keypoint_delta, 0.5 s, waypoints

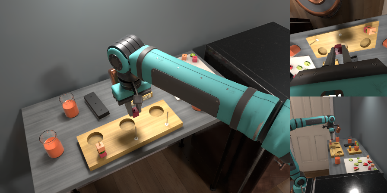R -63 577 523, 1 100 1, -87 1 -49, 21. Base. Camera 1625, -3 70 71, 100 5 0

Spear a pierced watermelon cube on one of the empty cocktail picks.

R501514482493501497501500501 B500500500
